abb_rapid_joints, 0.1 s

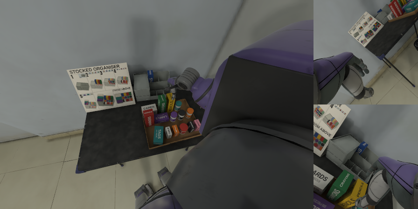R joints -3 43 4 124 20 -76 40, 368 -353 937, 0 -1 -100, 94 -35 1, 46, tips 15 5 125, 15 89 125, 6 43 74, -10 41 65. L joints -32 20 52 104 90 -68 -86, 176 455 881, 27 3 -96, -81 54 -21, 40, tips 15 -19 124, 24 -74 125, 6 -75 125, -10 -40 66. Torso joints 532. Base. Head -35 55. Camera 73 -41 1416, 47 -33 -82, -57 -82 0
T_ROB_R: MoveAbsJ [-3.1,42.9,4.3,123.7,20.4,-76.4,40.5], vmax, fine, tool0;
T_ROB_R: g_MoveTo 46.2;
T_ROB_R: Set_thumb [15.3,4.8,124.5];
T_ROB_R: Set_index [15.2,88.8,125.2];
T_ROB_R: Set_middle [6.2,43.2,73.7];
T_ROB_R: Set_ring [-10.3,40.6,65.5];
T_ROB_L: MoveAbsJ [-32.2,20.1,51.8,104.1,89.8,-68.0,-85.6], vmax, fine, tool0;
T_ROB_L: g_MoveTo 40.2;
T_ROB_L: Set_thumb [15.3,-19.4,124.0];
T_ROB_L: Set_index [23.9,-74.4,125.0];
T_ROB_L: Set_middle [6.2,-74.9,125.0];
T_ROB_L: Set_ring [-10.0,-40.1,66.1];
Set_torso [531.6];
Set_base [0.0,0.0,0.0];
Set_head [-34.9,55.1];

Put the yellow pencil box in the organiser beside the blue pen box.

T_ROB_R: MoveAbsJ [-4.0,42.0,3.6,122.0,19.1,-74.1,40.2], vmax, fine, tool0;
T_ROB_R: g_MoveTo 45.7;
T_ROB_R: Set_index [15.4,88.5,125.1];
T_ROB_R: Set_middle [6.2,43.2,73.8];
T_ROB_R: Set_ring [-10.3,40.7,65.5];
T_ROB_L: g_MoveTo 40.1;
T_ROB_L: Set_thumb [15.2,-19.5,124.0];
T_ROB_L: Set_index [23.9,-74.3,124.9];
T_ROB_L: Set_middle [6.2,-75.2,125.0];
T_ROB_L: Set_ring [-10.0,-40.0,66.2];
Set_base [-0.2,0.0,0.0];
